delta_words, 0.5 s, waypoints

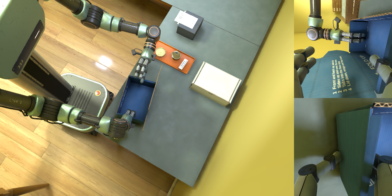R -93 1172 217, 15 93 33, 24 -36 90, 17, tips 0 -11 145, 12 23 146, -12 23 146. L -38 1050 405, -28 17 -94, 11 98 15, 103, tips 0 60 145, 12 -60 147, -12 -60 147. Base. Camera 1198, -1 96 28, 100 1 0

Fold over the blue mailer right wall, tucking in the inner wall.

R right 1 down 2 near 1 tipaway 2 close 17t500525486i500482494m500482494 L down 9 away 1 tipaway 0 open 19t500519494i500500500m500500500 B500501500
